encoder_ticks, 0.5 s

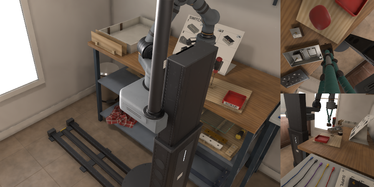R joints 29 88 17 114 -14 56 -36, 55 -362 1007, 0 -1 -100, -99 10 -1, 4. Torso joints 790. Base. Camera -543 791 1745, 54 -59 -60, -72 -70 5
2376,3050,2247,3344,1884,2689,1634,4,790,0,0,2048

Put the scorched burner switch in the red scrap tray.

2550,3059,2315,3235,1862,2739,1451,0,790,0,0,2048
